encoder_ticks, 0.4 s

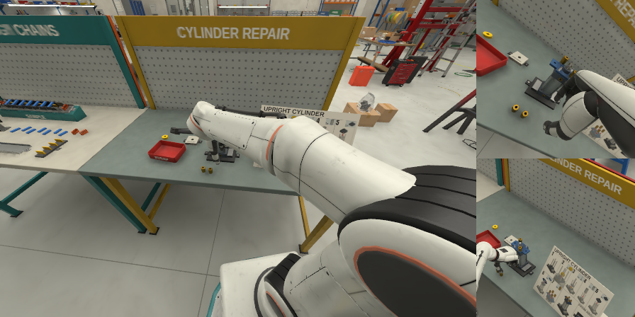R joints -26 -10 117 -52 55 48, 552 143 125, 6 -2 -100, 95 -30 6, 39, tips 22 25 177, 22 108 178, 9 62 105, -14 57 94, -30 56 85. Torso joints 378. Base. Camera 22 144 589, 72 -11 -69, -16 -99 0
1753,1935,3384,1456,2673,2599,39,22,25,177,22,108,178,9,62,105,-14,57,94,-30,56,85,378,0,0,2048

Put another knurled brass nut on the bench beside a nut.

1799,1945,3230,1443,2854,2486,39,22,25,177,22,108,178,8,62,105,-14,57,94,-30,56,84,378,0,0,2048
